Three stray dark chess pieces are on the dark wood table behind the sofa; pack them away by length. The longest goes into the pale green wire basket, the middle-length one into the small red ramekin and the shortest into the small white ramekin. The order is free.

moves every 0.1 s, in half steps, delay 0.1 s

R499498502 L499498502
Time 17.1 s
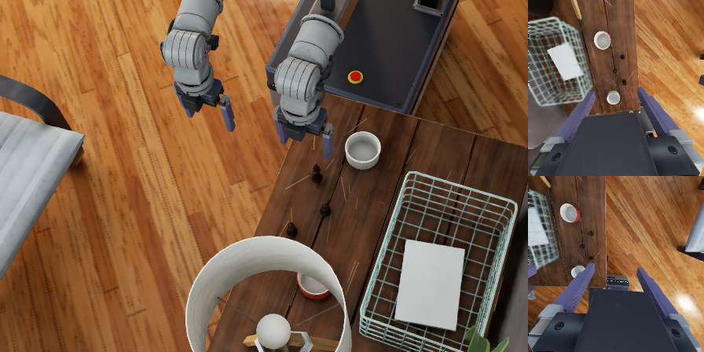C565 R440804420500600500409500541080e446741444 L488804402500600500409500541080e498741425

R488498503 L479498497497500501500
R468498507 L449496486492500503500
R456498508 L431496482488500505500
R454498507 L431496482488500505500
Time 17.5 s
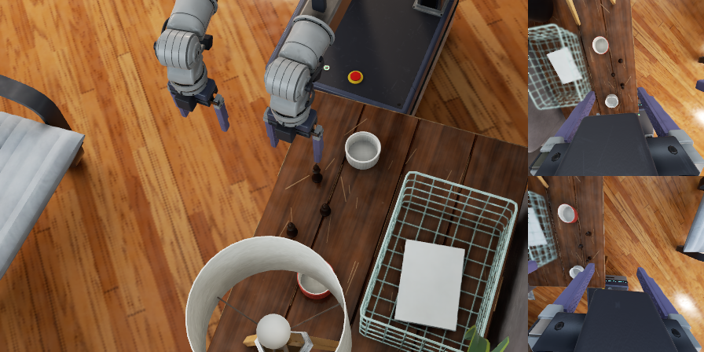C565 R437804420500600500409500541080e444741445 L483804401499600498409500541080e494741425

R471498506 L452496488
R487496505 L478496494496500503500
hold
hold
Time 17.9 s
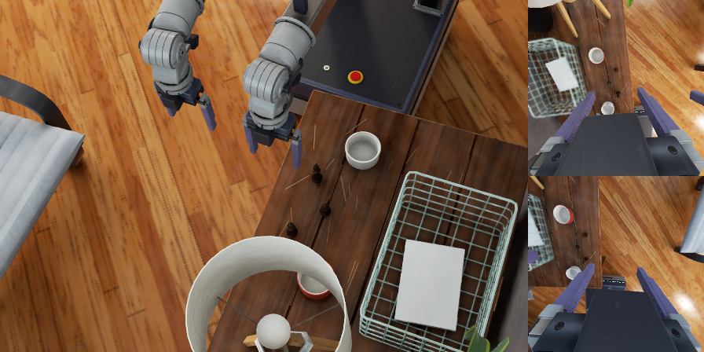C565 R431804421500600500409500541080e438741445 L473804398496600492409500541080e487741425

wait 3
R502498501 L501498503
R502504501e500508500 L501504503e499508502
R499512502e500516500 L501512503e499516502
R499520502e500524500 L500520500e498524499
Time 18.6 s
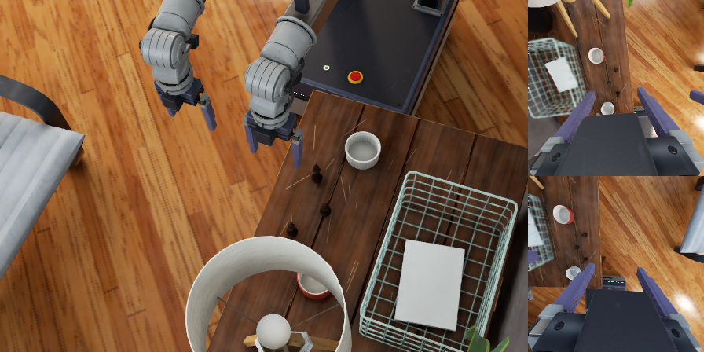C565 R431805421500600500409500541080e438742445 L473805398496600492409500541080e487742425

R499528502e500530500 L500528500e498530499
R502536501e500538500 L501536503e499538502
R502542501e500544500 L501542503e499544502
R502548501e500546500 L501548503e498546499
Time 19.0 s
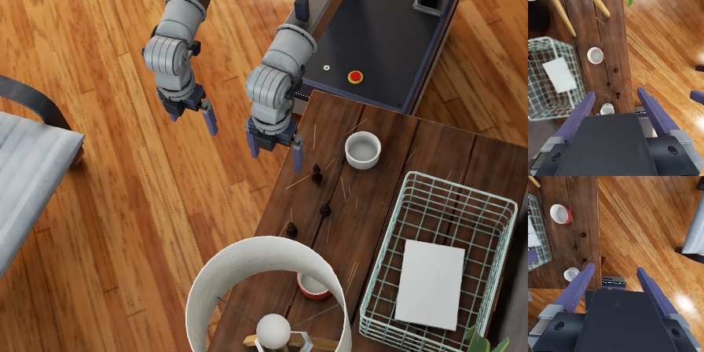C565 R431811421500600500409500541080e438748445 L473811398496600492409500541080e487748425

R499554502e500546500 L500554500e497546496
R499556502e500546500 L502556501e498546499
R501556503e500546500 L501556503e498546499
R501556503e500546500 L501556503e498546499
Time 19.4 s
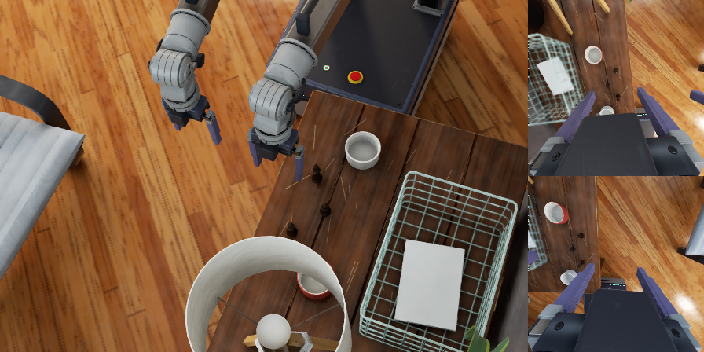C565 R431821421500600500409500541080e438758445 L473821398496600493409500541080e487758425

R501556503e500546500 L499554502e498546499
R500558500e500546500 L500558500e498546499
R500556500e500546500 L502556501e498546499
R502556501e500546500 L501556503e500546500
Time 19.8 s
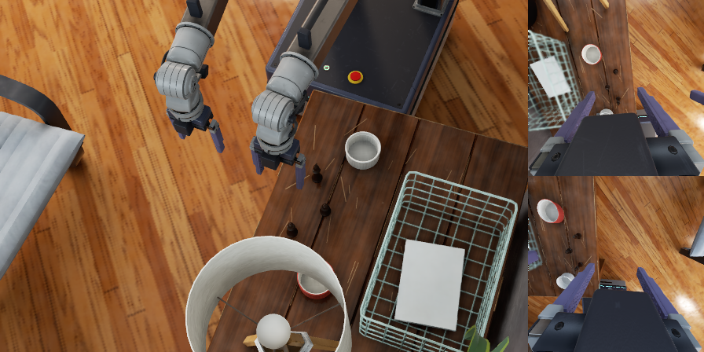C565 R431831421500600500409500541080e438768445 L473831398496600493409500541080e487768425

R501556503e502546501 L501556503e499546502
R501558503e500546500 L499556502e498546499
R499558502e500546500 L500558500e498546499
R499556502e500546500 L500556500e498546499
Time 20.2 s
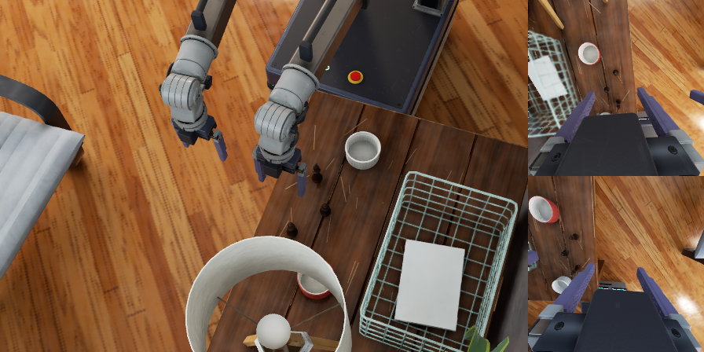C565 R431841421500600500409500541080e438778445 L473841398496600493409500541080e487778425

R500556500e500546500 L502556501e500546500
R502556501e500546500 L501556503e499546502
R502556501e500546500 L501556503e499546502
R501556503e500546500 L499556502e498546499
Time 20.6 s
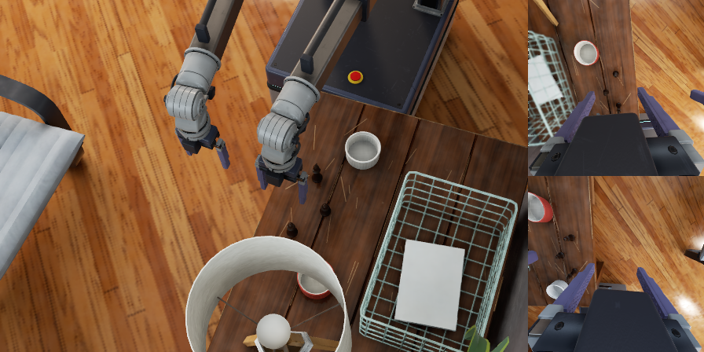C565 R431851421500600500409500541080e438788445 L473851398496600493409500541080e487788425

R499556502e500546500 L500556500e498546499
R499556502e500546500 L502556501e498546499
R500556500e500546500 L502556501e500546500
R502558501e500546500 L501556503e500546500
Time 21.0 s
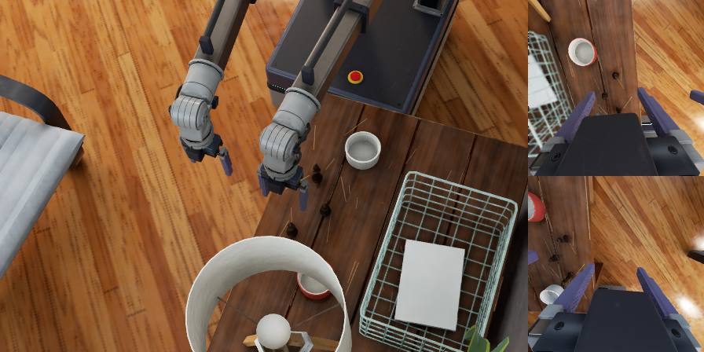C565 R431861421500600500409500541080e438798445 L473861398496600493409500541080e487798425

R502556501e500546500 L499554502e497546501
R501556503e500546500 L499556502e497546501
R499556502e500546500 L500554500e498546499
R499556502e500546500 L502556501e500546500
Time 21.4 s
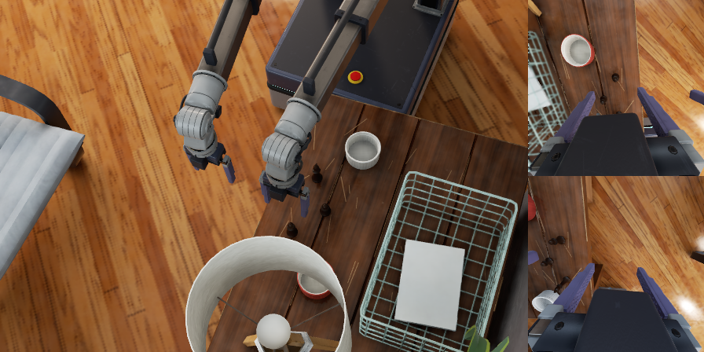C565 R431871421500600500409500541080e438808445 L473871398496600493409500541080e487808425

R500556500e500546500 L502556501e500546500
R502556501e500546500 L502556501e500546500
R502556501e500546500 L499554502e498546499
R501552503e500546500 L499552502e499546502
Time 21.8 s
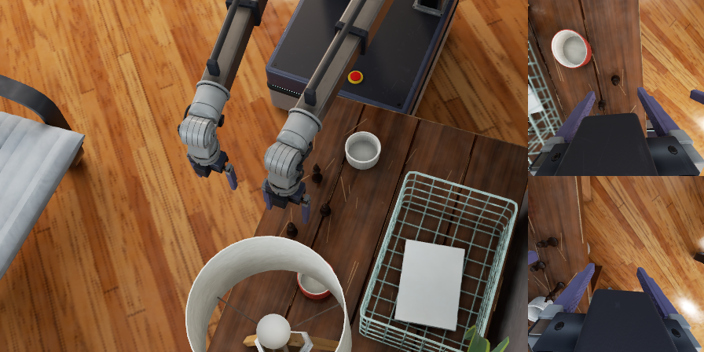C565 R431881421500600500409500541080e438818445 L473881398496600493409500541080e487818425

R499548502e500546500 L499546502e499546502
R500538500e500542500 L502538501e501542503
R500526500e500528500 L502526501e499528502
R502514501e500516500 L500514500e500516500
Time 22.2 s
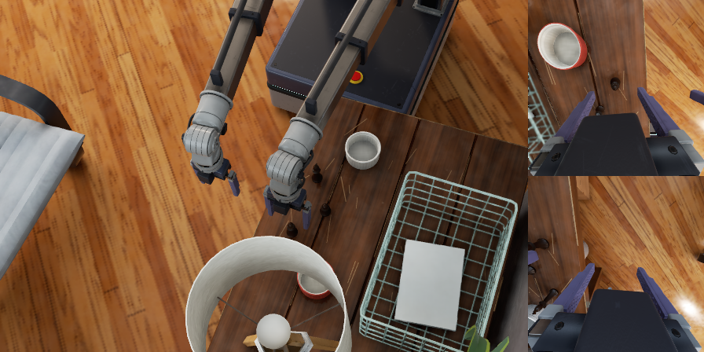C565 R431890421500600500409500541080e438828445 L473890398496600492409500541080e487828425

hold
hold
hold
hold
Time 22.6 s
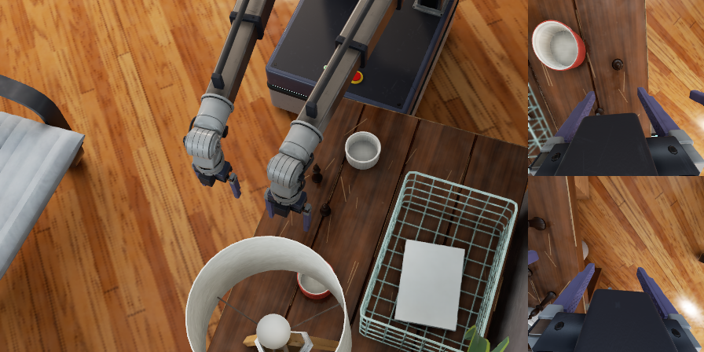C565 R431893421500600500409500541080e438830445 L473892398496600492409500541080e487830425

L498498499
L490498484
L481498471
L477498464
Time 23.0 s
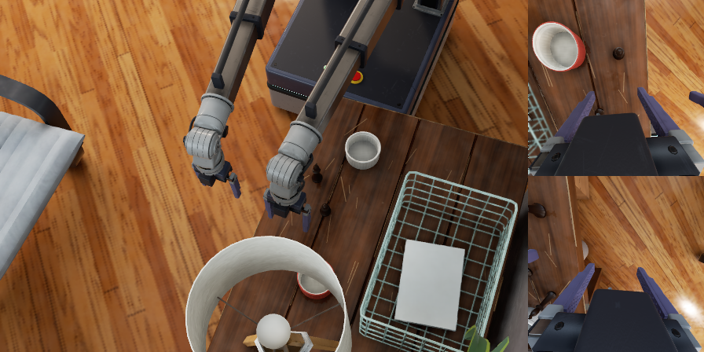C565 R431893421500600500409500541080e438830445 L472892397496600492409500541080e486830424

L480498468
L486498478
hold
L498498499
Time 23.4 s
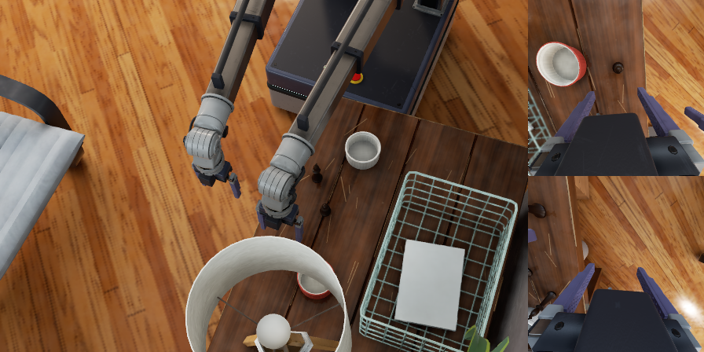C565 R431893421500600500409500541080e438830445 L468892390496600493409500541080e482830417

hold
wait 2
L489498486
L477498469
L473498465
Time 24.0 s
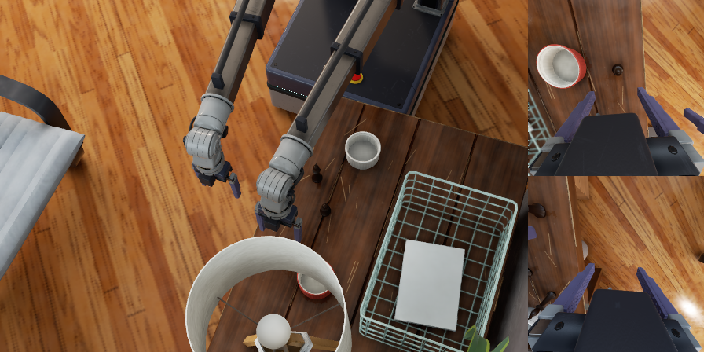C565 R431893421500600500409500541080e438830445 L467892389496600492409500541080e481830416

L477498469
L486496482
L495498493
L498496499
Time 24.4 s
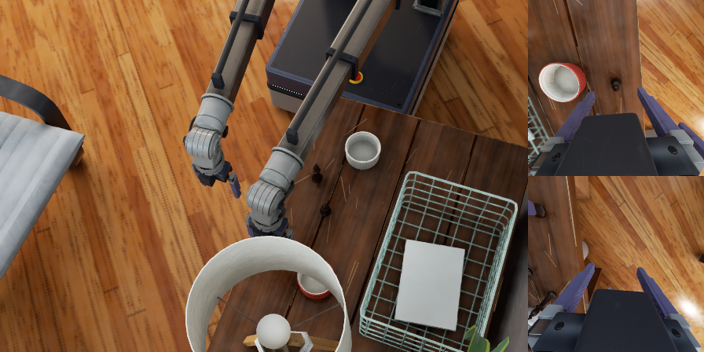C565 R431893421500600500409500541080e438830445 L462892382496600492409500541080e476830409

hold
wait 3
R499498502 L502498501
R499508502e500510500 L502508501e500510500
R499524502e500526500 L500524500e500526500
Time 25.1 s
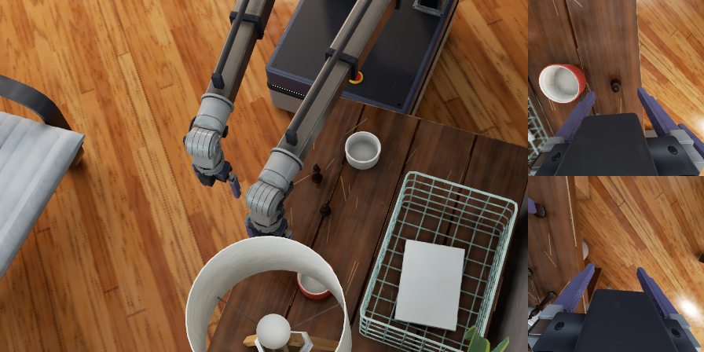C565 R431893421500600500409500541080e438830445 L462892382496600492409500541080e476830409

R502540501e500540500 L500540500e498540499
R502548501e500546500 L500548500e498546499
R502546501e500546500 L501544503e499546502
R500536500e500538500 L501536503e499538502
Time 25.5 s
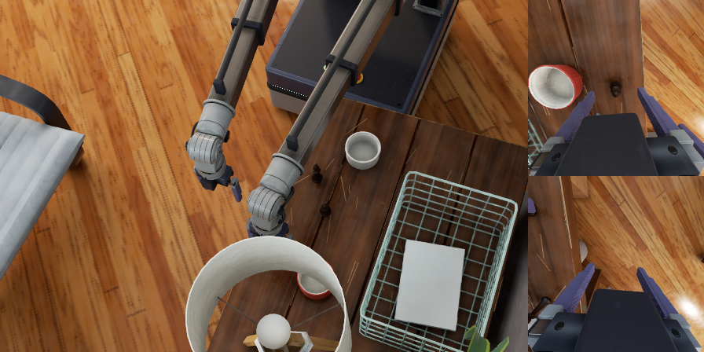C565 R431900421500600500409500541080e438837445 L462900382496600492409500541080e476837409

R500518500e500522500 Le499522502
Re500504500 L500502500
hold
hold
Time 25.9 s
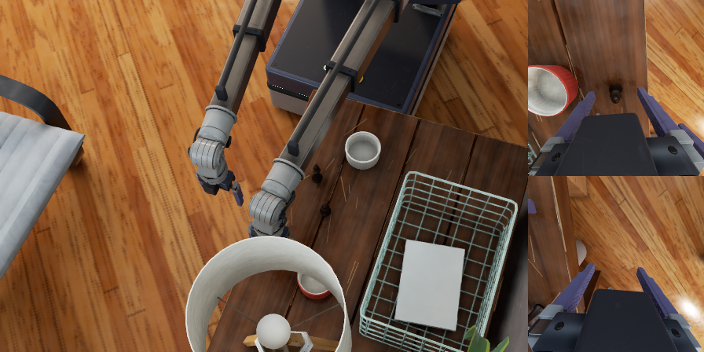C565 R431905421500600500409500541080e438842445 L462905382496600492409500541080e476842409

hold
L502496501500500500460
L502496501500500500460
L500496500500500500460
L499496502
L499496502500500500460
L501496503498500499460
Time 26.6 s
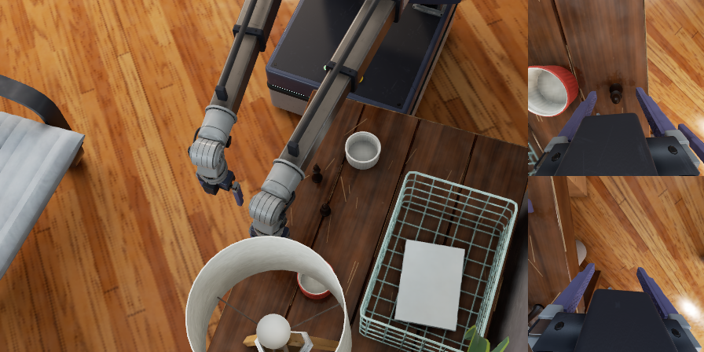C565 R431905421500600500409500541080e438842445 L462905382496600492409500541074e476842409

L502496501498500499460
L500496500500500500465
L500496500
hold
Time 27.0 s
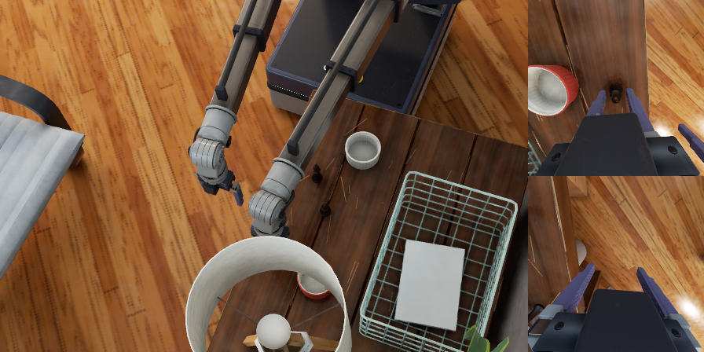C565 R431905421500600500409500541080e438842445 L462905382496600492409500541033e476842409

hold
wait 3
R499494502 L500494500500500500490
R499482502e500484500 L500482500e500484500
R501464503e500468500 L501464503e500468500
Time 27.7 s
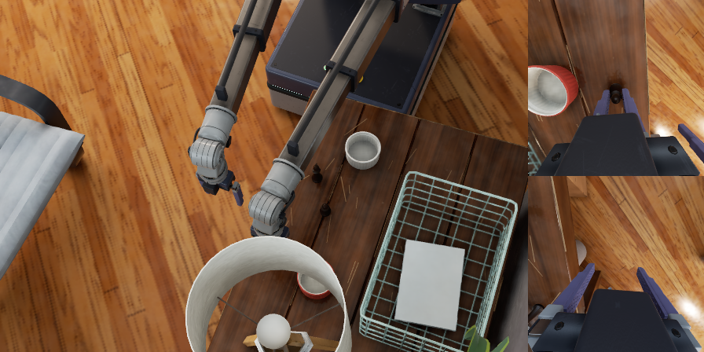C565 R431905421500600500409500541080e438842445 L462905382496600492409500541023e476842409

R502450501e502456501 L501448503e501456503
R502444501e500452500 L501442503e501452503
R500446500e500454500 L500446500e500454500
R500456500e500458500 L500456500e500458500
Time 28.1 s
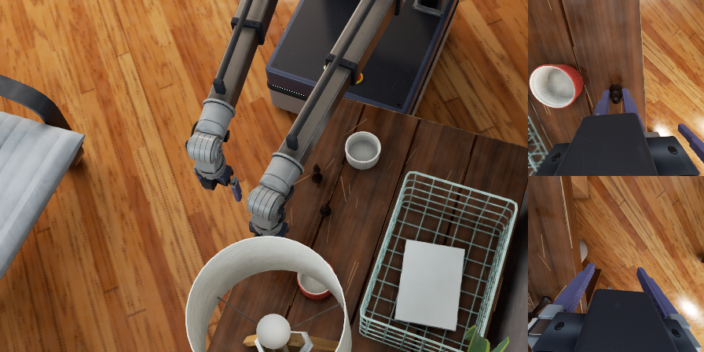C565 R431897421500600500409500541080e438834445 L462897382496600492409500541023e476834409

R499472502e500476500 L500472500e500476500
hold
hold
hold
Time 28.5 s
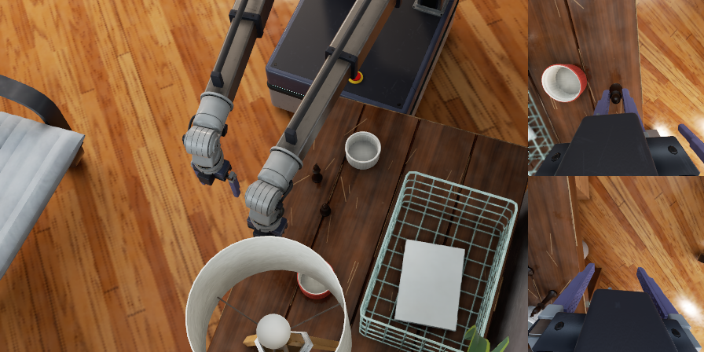C565 R431891421500600500409500541080e438828445 L462891382496600492409500541023e476828409

R502498501
hold
L508496497
L528496484
L550496471
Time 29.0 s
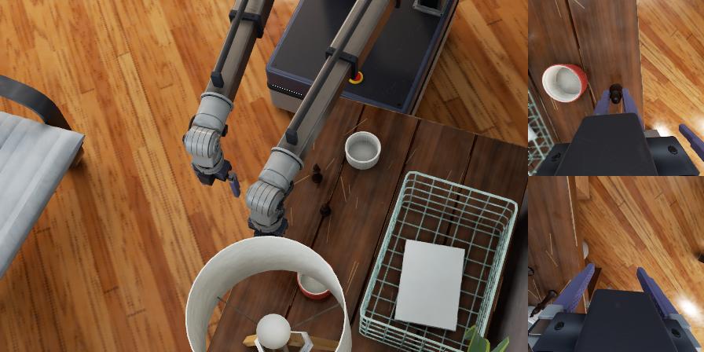C565 R431891421500600500409500541080e438828445 L463891381496600492409500541023e476828409

L563496462
L569496458
L573496455
L570496456
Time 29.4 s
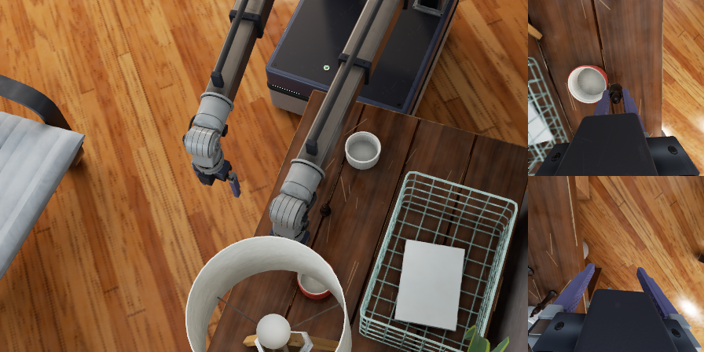C565 R431891421500600500409500541080e438828445 L474891374496600492409500541023e487828402

L558496464
L542496474
L524496487
hold
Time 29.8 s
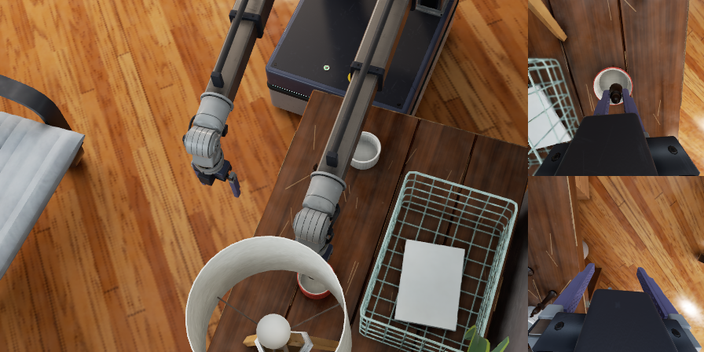C565 R431891421500600500409500541080e438828445 L487891366496600492409500541023e497828395

L502496501
hold
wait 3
R499504502e500506500 L499504502e500506500
R499518502e500522500 L499518502e500522500
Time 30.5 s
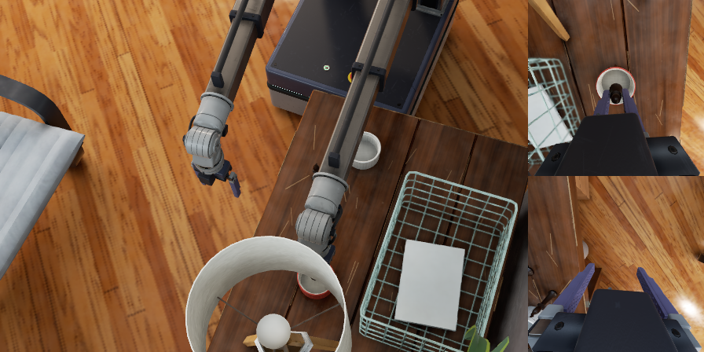C565 R431891421500600500409500541080e438828445 L488891366496600492409500541023e499828394

R500536500e500536500 L500534500e500536500
R500546500e500546500 L500546500e500546500
R502546501e500548500 L502546501e500548500
R501536503e500540500 L501536503e501540503
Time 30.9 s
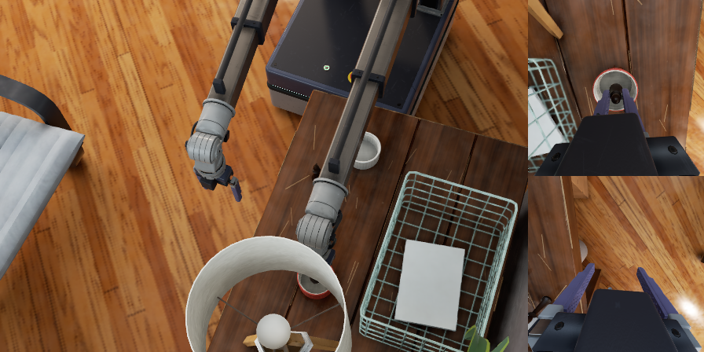C565 R431899421500600500409500541080e438835445 L488899366496600492409500541022e498835394

R501518503e500522500 L501518503e501522503
hold
hold
R500496500 L500496500500500500513
hold
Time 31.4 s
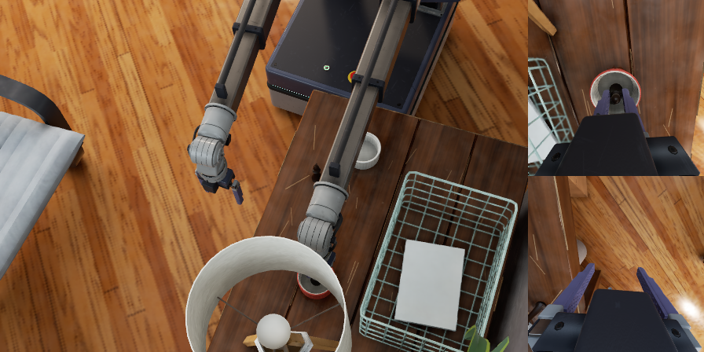C565 R431903421500600500409500541080e438840445 L488903366496600492409500541023e499840394

hold
hold
hold
hold
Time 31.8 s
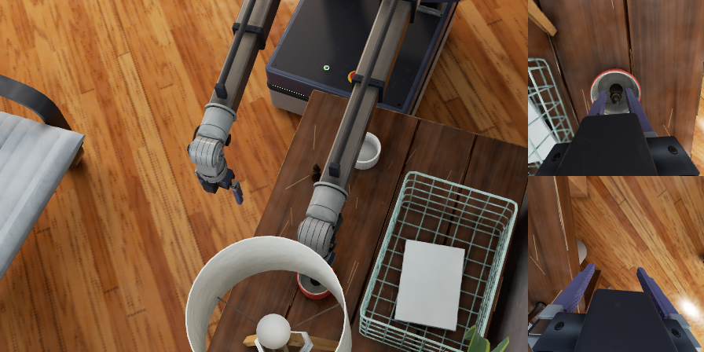C565 R431903421500600500409500541080e438840445 L488903366496600492409500541036e499840394

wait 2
R500490500e500494500 L499490502e500494500
R500476500e500478500 L499476502e500478500
R499458502e500464500 L499458502e500464500
R501446503e499454502 L501446503e502454501
R501444503e500452500 L502444501e502452501
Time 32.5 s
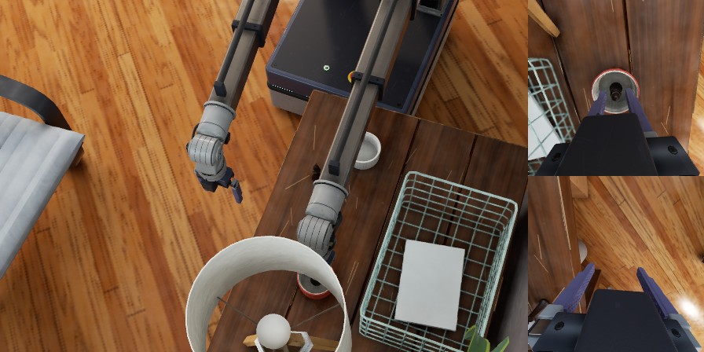C565 R431899421500600500409500541080e438836445 L488899366496600492409500541036e498836394

R500454500e500456500 L502452501e500456500
R500470500e500472500 L500470500e500472500
hold
hold
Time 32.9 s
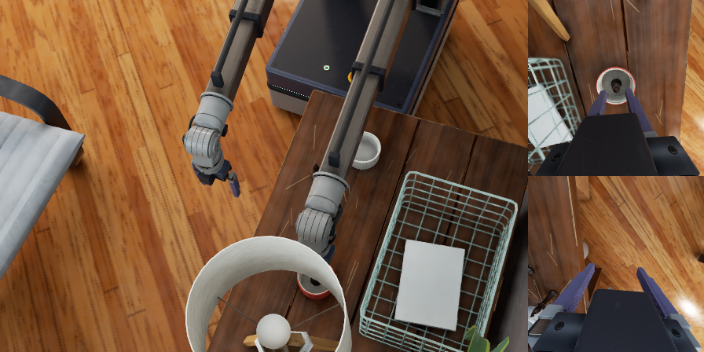C565 R431891421500600500409500541080e438828445 L488890366496600492409500541036e499828394

hold
hold
L504496533501500498535
L511496565503500499500
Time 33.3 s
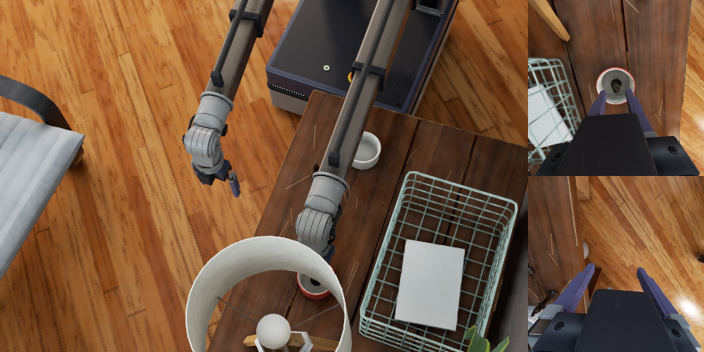C565 R431891421500600500409500541080e438828445 L488891366496600492409500541036e498828394

L514496591505500498500
L514496598505500498500
L515496603505500498500
L516496604505500498500
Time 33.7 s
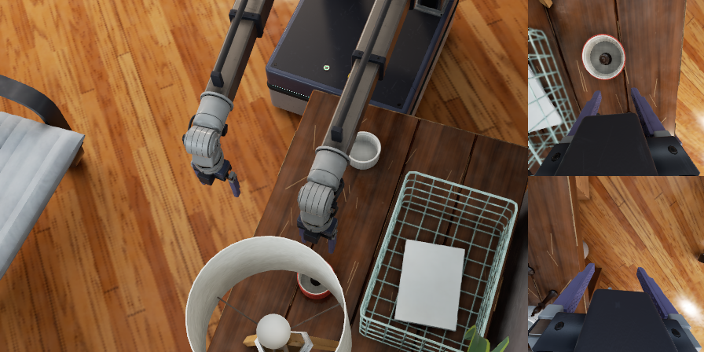C565 R431891421500600500409500541080e438828445 L490891382498600495409500541056e500828409

L515496603505500498500
L514496600505500498500
L513496584504500497500
L511496565504500497500
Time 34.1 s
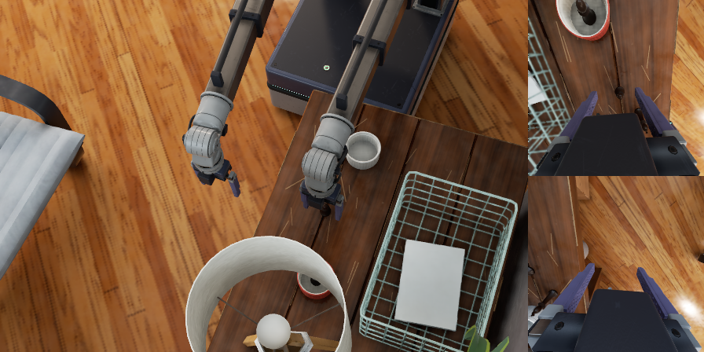C565 R431891421500600500409500541080e438828445 L493891405499600499409500541071e503828427

L505496536
hold
hold
L500496500
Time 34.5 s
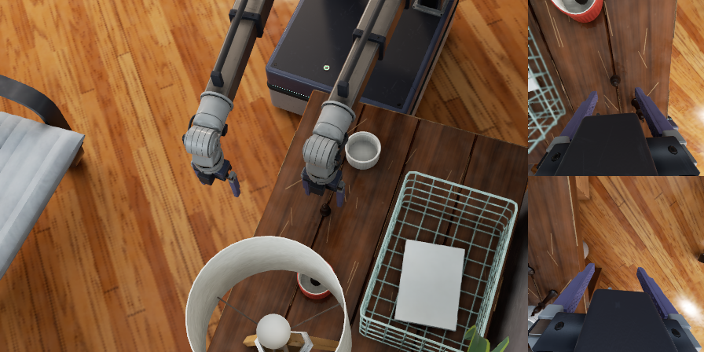C565 R431891421500600500409500541080e438828445 L494891412500600500409500541071e504828435

hold
R499502502 L502502501
R499514502e500516500 L502514501e502516501
R500528500e500530500 L501528503e500530500
R502534501e500536500 L499534502e500536500
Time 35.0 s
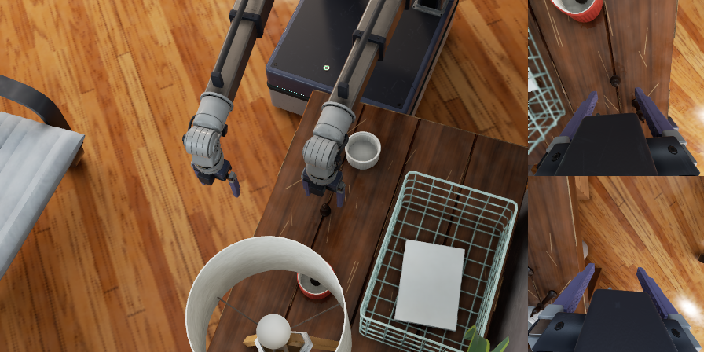C565 R431892421500600500409500541080e438829445 L495892412500600500409500541071e504829435

R502526501e502528501 L500526500e500528500
L500510500
hold
hold
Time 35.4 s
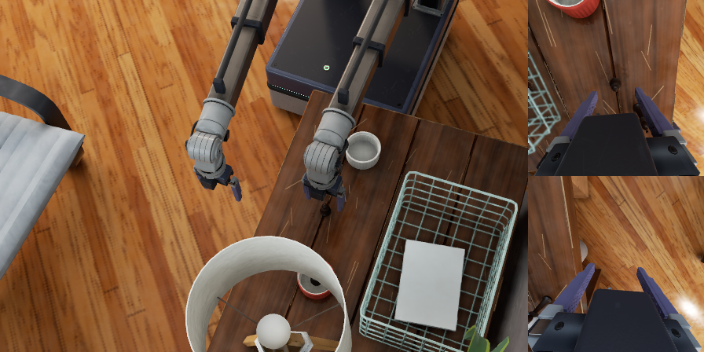C565 R431898421500600500409500541080e438835445 L494898412500600500409500541071e504835435

hold
hold
R499504502e500508500 L500504500e500508500
R499518502e500522500 L500520500e500522500
R500536500e500536500 L499536502e500536500
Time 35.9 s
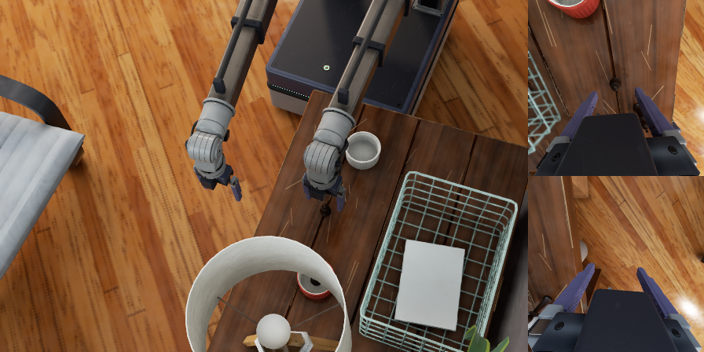C565 R431898421500600500409500541080e438835445 L494898412500600500409500541071e504835435

R500542500e500546500 L501542503e500546500
R500538500e500540500 L501538503e500540500
R501522503e500526500 L500522500e501526498
L500506500
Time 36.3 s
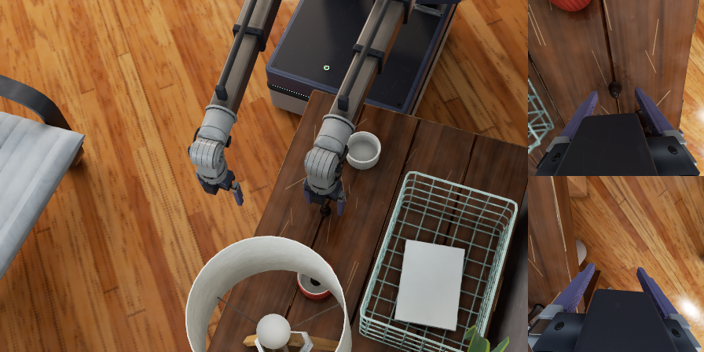C565 R431906421500600500409500541080e438843445 L494906412500600500409500541071e504843435

hold
R500496500
hold
hold
L500498500500500500460
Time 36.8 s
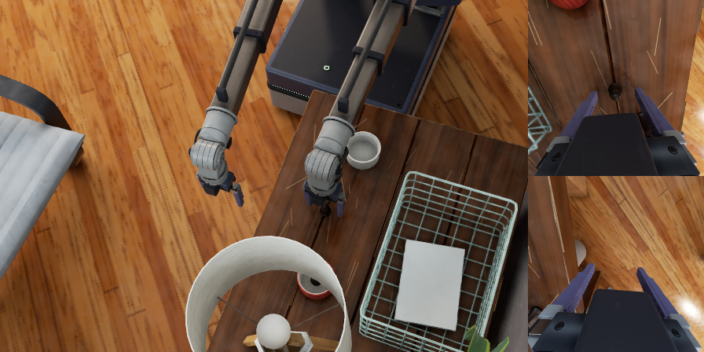C565 R431907421500600500409500541080e438844445 L494907412500600500409500541071e504844435

L500498500500500500460
L500498500500500500460
hold
L501498503500500500460
L501498503500500500462
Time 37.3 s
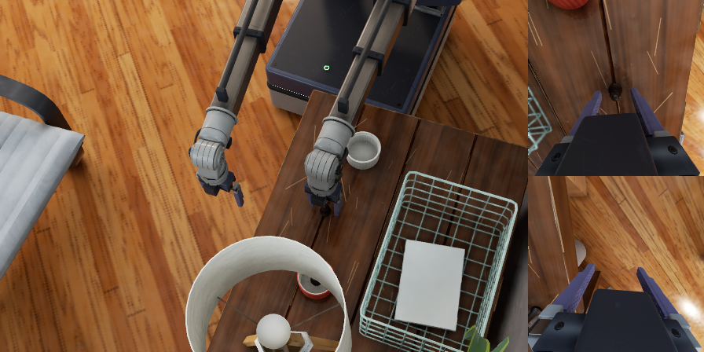C565 R431907421500600500409500541080e438844445 L494907412500600500409500541050e504844435

hold
hold
hold
hold
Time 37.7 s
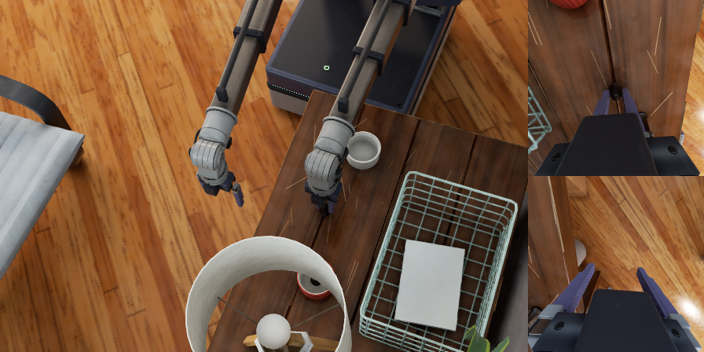C565 R431907421500600500409500541080e438844445 L495907412500600500409500541023e504844435

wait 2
R500492500 L500492500500500500490
R500480500e500482500 L500480500e500482500
R500462500e500466500 L500462500e500466500
R501448503e500456500 L499448502e502456501
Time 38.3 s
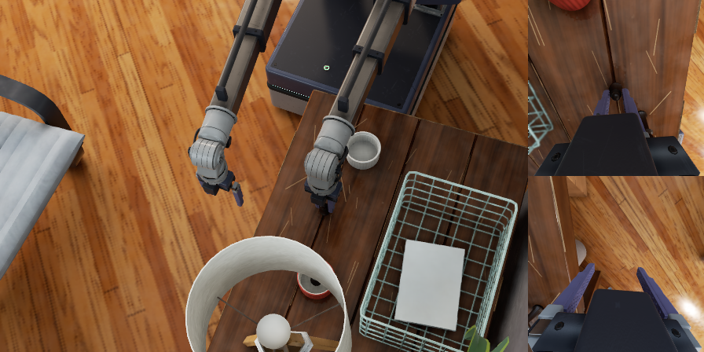C565 R431905421500600500409500541080e438843445 L494905412500600500409500541023e504843435

R501444503e501452503 L499444502e502452501
R502448501e500454500 L501448503e502454501
R500458500e500460500 L502458501e502460501
R500476500e500480500 L500476500e502480501
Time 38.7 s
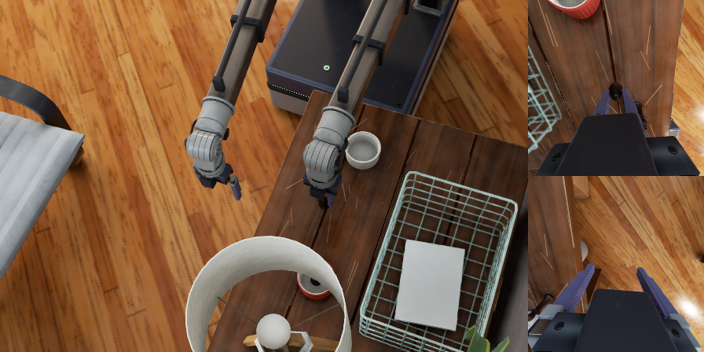C565 R431896421500600500409500541080e438833445 L494896412500600500409500541022e504833435

hold
hold
hold
hold
L518498527
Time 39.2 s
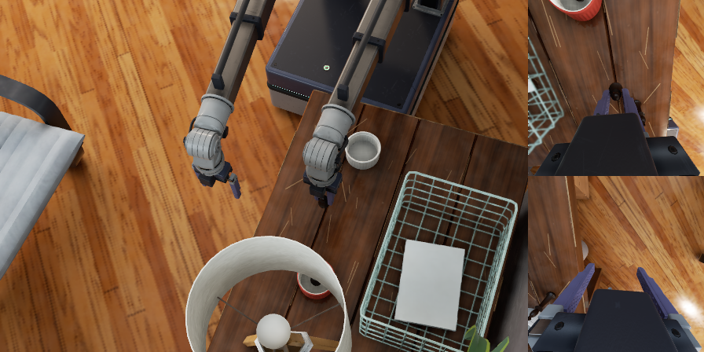C565 R431893421500600500409500541080e438830445 L494893412500600500409500541022e504830435

L536498553
L550496575
L554498582
L556498585
